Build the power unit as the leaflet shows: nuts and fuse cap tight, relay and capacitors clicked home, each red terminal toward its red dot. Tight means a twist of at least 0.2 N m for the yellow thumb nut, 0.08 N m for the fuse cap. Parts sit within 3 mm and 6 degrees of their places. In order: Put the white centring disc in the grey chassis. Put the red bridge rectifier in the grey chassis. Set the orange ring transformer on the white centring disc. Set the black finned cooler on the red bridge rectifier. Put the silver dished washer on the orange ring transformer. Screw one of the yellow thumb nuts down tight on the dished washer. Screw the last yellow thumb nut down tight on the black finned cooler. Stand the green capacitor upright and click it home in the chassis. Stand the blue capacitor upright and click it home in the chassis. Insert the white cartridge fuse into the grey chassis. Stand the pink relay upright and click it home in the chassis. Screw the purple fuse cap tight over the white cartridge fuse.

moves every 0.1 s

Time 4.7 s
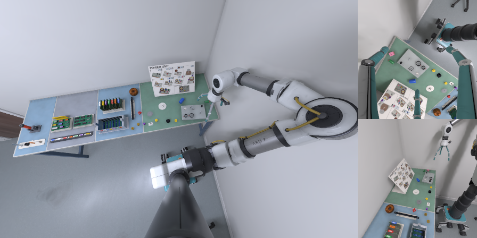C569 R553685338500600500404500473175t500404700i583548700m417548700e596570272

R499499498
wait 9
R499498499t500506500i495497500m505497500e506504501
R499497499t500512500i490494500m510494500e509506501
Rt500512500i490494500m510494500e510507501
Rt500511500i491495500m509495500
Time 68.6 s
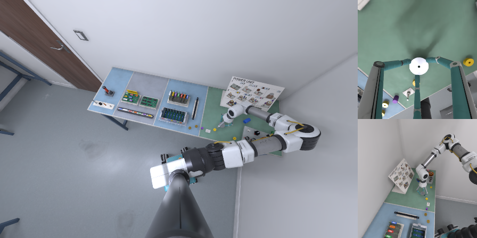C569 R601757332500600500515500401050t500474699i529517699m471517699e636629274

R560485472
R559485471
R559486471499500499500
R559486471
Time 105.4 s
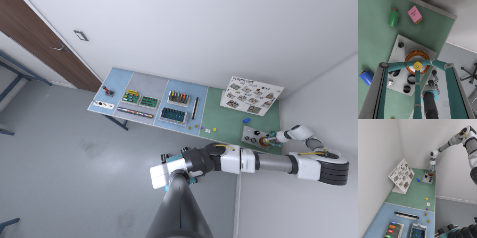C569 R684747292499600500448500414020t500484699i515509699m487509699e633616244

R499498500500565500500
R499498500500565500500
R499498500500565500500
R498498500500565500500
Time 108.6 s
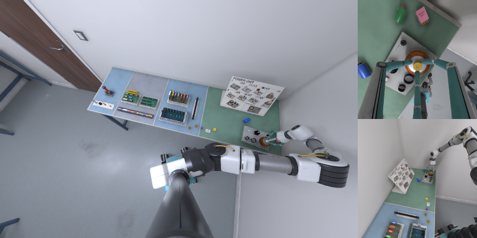C569 R685747292500600500482500402033t500477700i520511699m480511700e633618240

R498499500500434500500
R498499500500434500500
R499499500500434500500
R499498500500434500500
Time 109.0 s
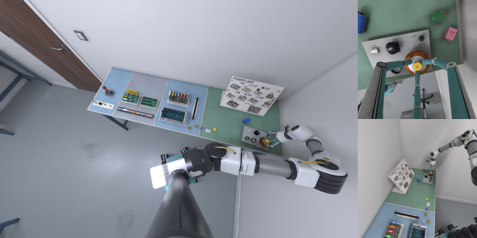C569 R684747292500600500548500412033t500477700i520511699m480511700e634622235

R498498500500434500500
R498498500500434500500e504521492
R498499500500434500500
R498499500500438500500
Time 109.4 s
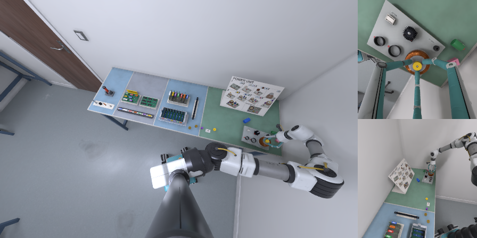C569 R685747292500600500598500482033t500477700i520511699m480511700e634628231

R498499500500456500500
hold
hold
Rt500504500i498500501m503498500
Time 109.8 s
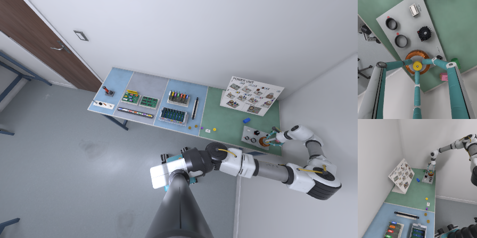C569 R684747292500600500598500520033t500477700i520511699m480511700e634630229

R499499501t500506500i496498501m505497500
Rt500506499i496498500
Rt500507500i495497500m505497500
Rt500501500i495497500m501500500
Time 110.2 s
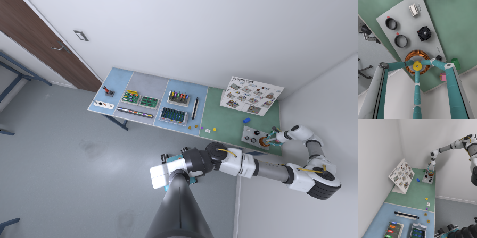C569 R684747292500600500598500520023t500482700i516509700m484509700e635630230

Ri499500500
Rt500507497i494497497m507496497
Rt500512496i489494495m513492495
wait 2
R499498500500521499500t500513496i486492495m515491495
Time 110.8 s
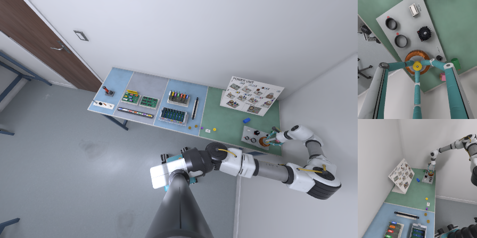C569 R684747292500600500598500520021t500483700i514509699m485509699e635630230

R499498500500543500500m516490494
R499498501500559500500m515490494e502495513
R499498501500564500500t500515495i484492494m516489494
R499498501500565500500t500514495i485492494m515490494
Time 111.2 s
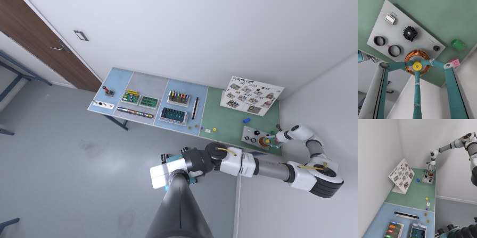C569 R685747292500600500593500464020t500483700i514508699m486508699e634627232

R499498501500565500500t500515495i484492494m516489493
R499498500500565500500t500516495i483490493m519488492e502494515
R499498500500565500500t500513496i486491495m516489494
R499498500500565499500
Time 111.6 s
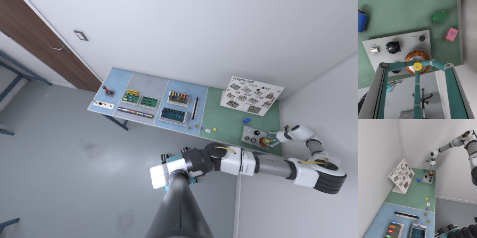C569 R685747292499600500541500409020t500484699i514509699m485508700e634622236

R499498500500565500500
R499498500500565500500
R499498500500565500500
R499498500500565500500
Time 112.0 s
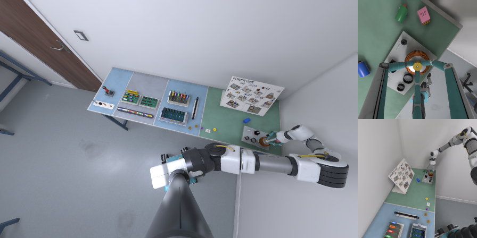C569 R685747292499600500466500406020t500484699i514509699m485509700e633617242

R499498500500565500500
R499498500500565500500e500495520
R499498500500565500500i485491494
R498498500500565500500t500512496
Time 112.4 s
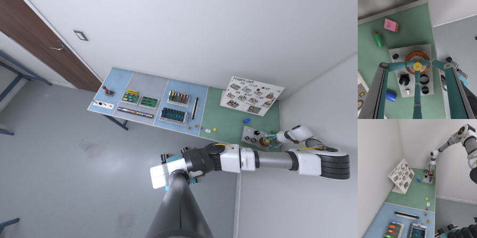C569 R685747292499600500410500457020t500484699i514509699m486509700e632612248

R498498500500565500500t500513496i484490494m517488493
R498498501499565500500t500512496i485491494m516488493
R498498501499565500500
R498498501500565500500m515488494e499497524
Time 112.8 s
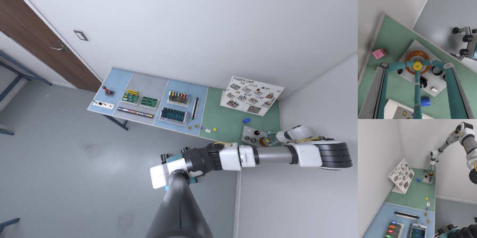C569 R684747292499600500405500532020t500484699i515508699m486509699e631608256

R498498500500564499500
R499498500500564499500
R499498501500565500500m514489494
R499498501500565500500i484492494
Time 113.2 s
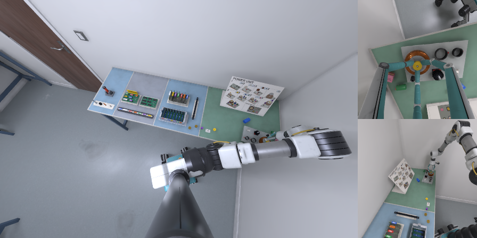C569 R684747292500600500454500589020t500483699i515508699m486508699e629606264

R498498501500562500500t500510497i488494496m511492496
R498498500500548499500t500504499i496498499m504498499e499504517
R498498501500528499500t500499500i501500500m500501500
R499498500501494500500i501501500m499501500
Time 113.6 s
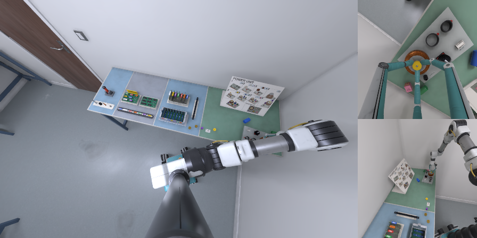C569 R685747292500600500511500599022t500482700i515507699m486508700e627604270

R499498500501464500500t500499500i502502500m498501500
R499498499500444500500t500499500i502502500m498501500
R499499499500437500500t500497500i503503500m496503500
R499499499500435500500t500497499m496502500
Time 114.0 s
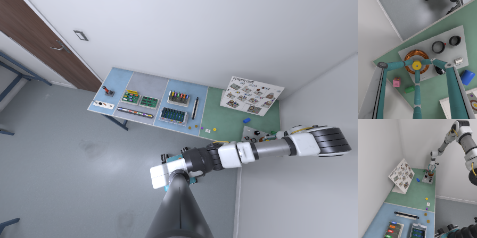C569 R685747292500600500462500593029t500479700i518510700m483510700e629605264

R499499499500435500500
R498499499500435500500
R499498499500436499500
R498499499500436500500t500501501
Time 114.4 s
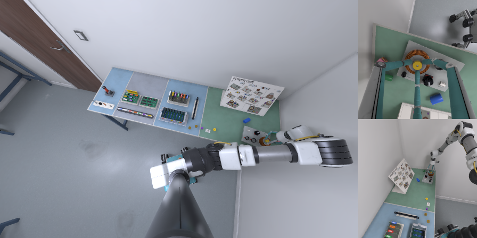C569 R684747292500600501408499540034t500476699i519511700m480511700e631608256

R499498500500436500500
R499499500500436500500
R499499500500435500500e508521482
R499499500500435500500
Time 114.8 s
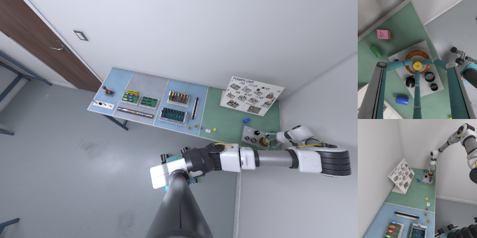C569 R684747292499600501406499465033t500477700i519511700m480511700e632612248

R499498499500439499500
R498498499500457499500
hold
R498498500499493500500
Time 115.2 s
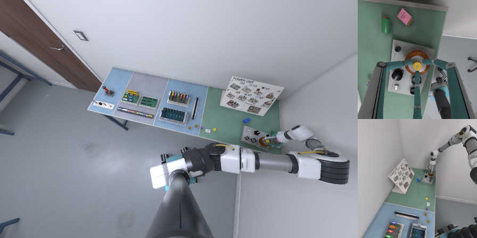C569 R684747292500600500440500420033t500477700i519511700m480511700e633615244

Rt500504500i498499500m503498500
Rt500506500i496497500m505497500
Rt500506500i496497500m505497500
Rt500506500i496497500m505497500
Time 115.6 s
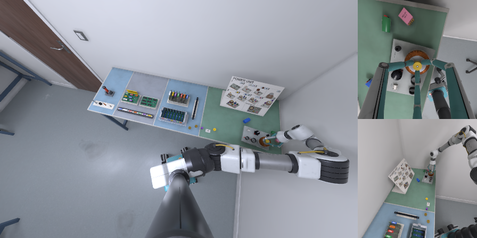C569 R684747292499600500441499419024t500482700i516509700m484509700e633615244

Rt500501499i495498500m501499499
Rt500505498i495498498m506497498
Rt500512496i487493495m514492495
Rt500515495i485491493m517490493
hold
Ri485492494
Rt500513496m515490494
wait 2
R499498500500505500500
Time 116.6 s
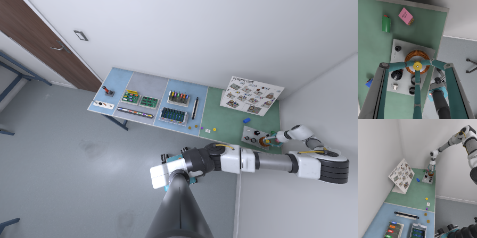C569 R684747292499600500441499420020t500484699i515508699m486509699e633615244

R499498500500514500500
R498499500500523500500
R498498500500527500500
R498498499500528500500
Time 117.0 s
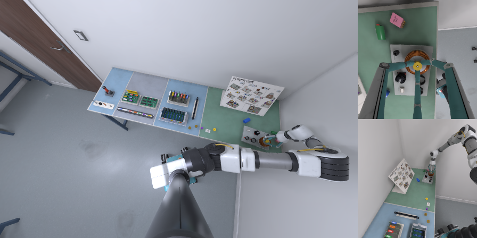C569 R684747292499600500422499437020t500484699i515508699m486509699e633614246

R498498499500528500500
R498498499500528499500e502503508
R498498499500528499500t500514496i483492494m515488494
R498498499500528500500t500513496i484493494m514489494
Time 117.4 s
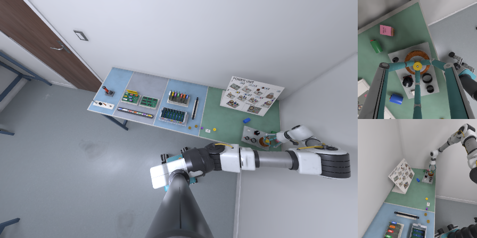C569 R684747292500600500407500462020t500484699i515508699m486509699e632612248

R498498499500528500500
R498498500500528500500i483492494m516489494
R498498500500528500500t500516495i481491493m518487493
R498498500500528500500t500518494i479490492m520486492
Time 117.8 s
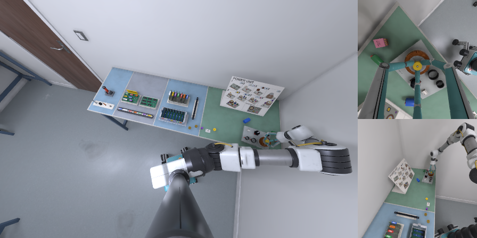C569 R684747292499600500400499499020t500484699i515508699m486509699e631610251

R498498500500529500500i478489491m521485490
R498498500500529500500
R498498500500528500500m520485491
R498498499500528500500
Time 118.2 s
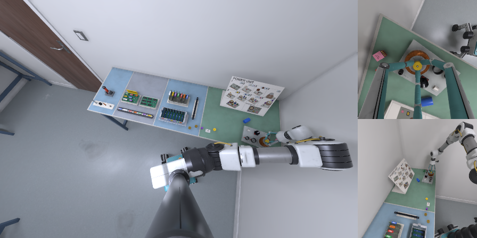C569 R684747292499600500405499532020t500484699i515507699m487509699e631609254

R498498499500528500500i477491491m519484491
R498498499500528500500
R498498500500528500500i476494491m518480491
R497498500500528500500i474496491
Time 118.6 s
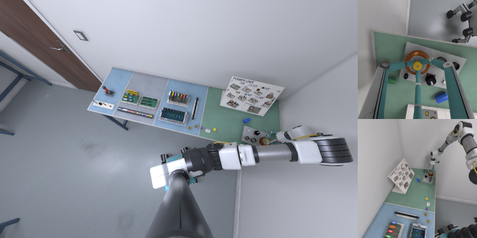C569 R684747292500600500421499562020t500484699i516504699m487510699e630607258

R497498500500529500500
R497498500500529500500
R497498500500529500500i474498491m517480490
R497498500500525500500
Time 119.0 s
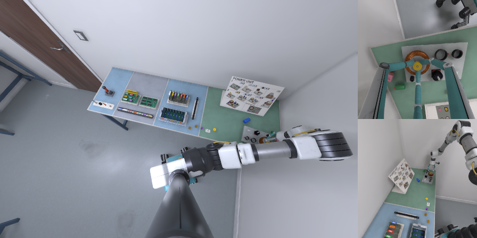C569 R684747292500600500447500585020t500484699i515505699m487510699e629605261

R498498500500519500500i474498491m516478490
R498498500500513500500
R498498500500510500500
R498498500500510500500i474498491m516477490
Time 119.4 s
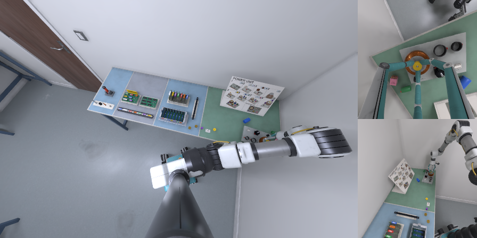C569 R684747292500600500461500592020t500484699i515506699m487510699e628605264

R498498500500510500500
R498498500500499500500
Ri474499491m515476490
hold
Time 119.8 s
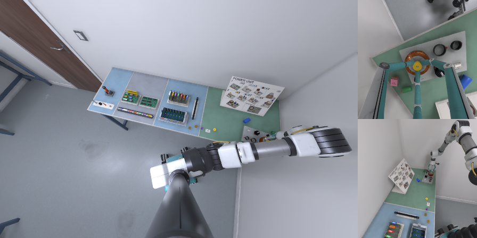C569 R684747292500600500462500592020t500484699i514507699m485508699e628605264

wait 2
Rt500514495i483496494m514486493
Rt500505498i494499498m505495498
Rt500499500i501500500m499500500
Rt500499500i501501500m499500500
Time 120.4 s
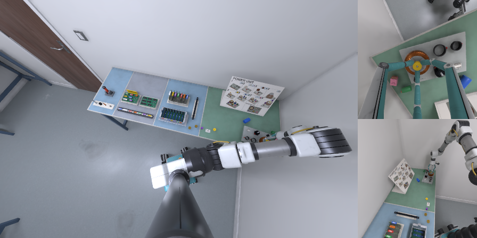C569 R684747292500600500461500592023t500482700i515508699m484509700e628605264

Rt500499500i501502500m498500500
Rt500498500i501502500m498500500
Rt500494500i504503500m495502500
Rt500494500i504503500m496503500
Rt500496500i504502500
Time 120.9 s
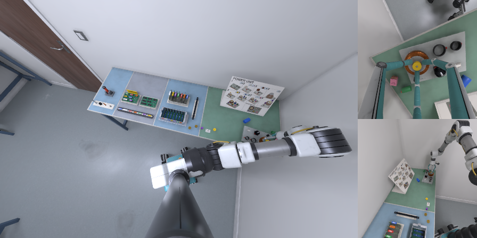C569 R684747292500600500461500592033t500476700i519511699m479511700e628605264

hold
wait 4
R500499499
hold
hold
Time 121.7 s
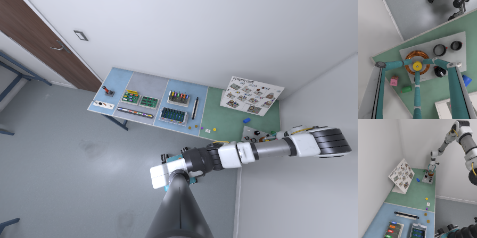C569 R684747291500600500461500592036t500475700i521512699m479512700e629605264

hold
hold
R495489501500497500500
R490481502500493500500t500499500i502501501m499501500
R479481505500484500500
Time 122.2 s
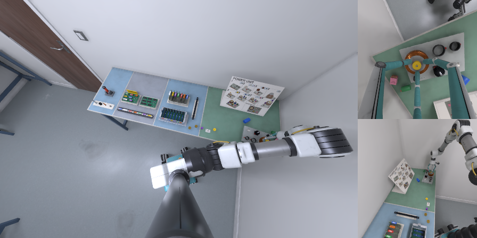C569 R683745292500600500459500591037t500475700i521512699m479512700e627603263

R467490508500475500500i501501500
R453500513500464500500
R444506516500456500500
R437508519500450500500
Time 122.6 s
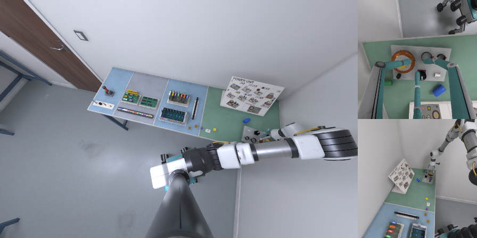C569 R670743296500600500428500570039t500474700i522513699m478513700e624597262

R435509520500448500500
R435509519500447500500
R435510519500448500500
R435509519500448500500e502505511
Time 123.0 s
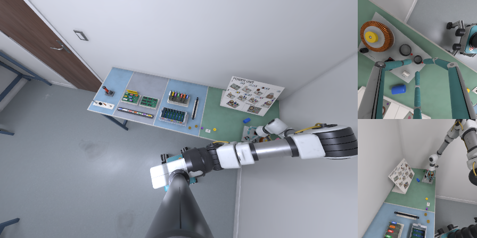C569 R648747302500600500401500514039t500474700i522513699m478513700e623595264

R434510519500448501500e502506516
R434509519500447501500e501507522
R435510519500448501500e499507530
R434510519500448500500e497508536
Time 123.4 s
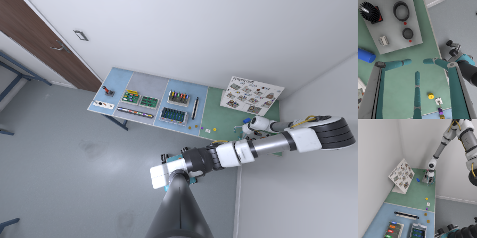C569 R626750309500600500412500453039t500474700i522513699m478513700e622595272

R434510519500448500500e495510541
R434510519500448500500e492511545
R435509519500448500500e489512548
R435510519500449501500e487514549
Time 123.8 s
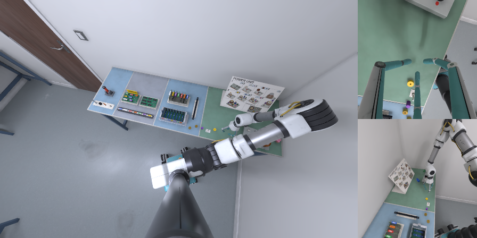C569 R606754315500600500449500414039t500474700i522513699m478513700e617597289

R438509518500451501500e487516545
R448508515500459501500e490516535
R460505510501469500500e495515523
R476502505501482500500e500511511
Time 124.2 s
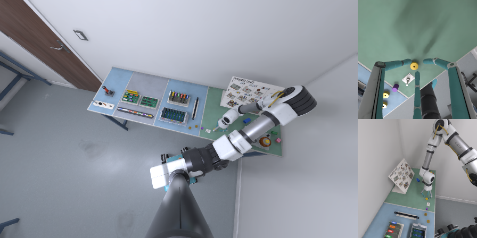C569 R586757321500600499507499400039t500474700i522513699m478513700e612600303

Re503507503
hold
R499500498
hold
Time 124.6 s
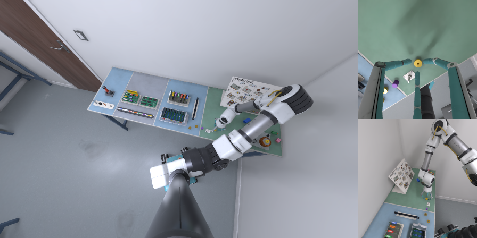C569 R583757322500600500514500401039t500474700i522513699m478513700e612602305

R499501498
R499506497
R499512496
R499515497
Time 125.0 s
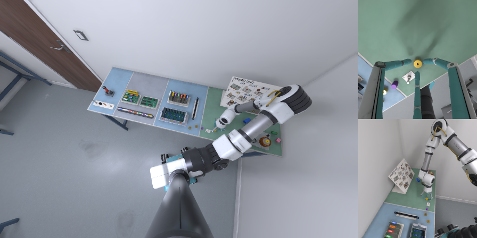C569 R584759322500600500513500401039t500474700i522513699m478513700e612603306

R499513498
R499508498e503510505
hold
hold
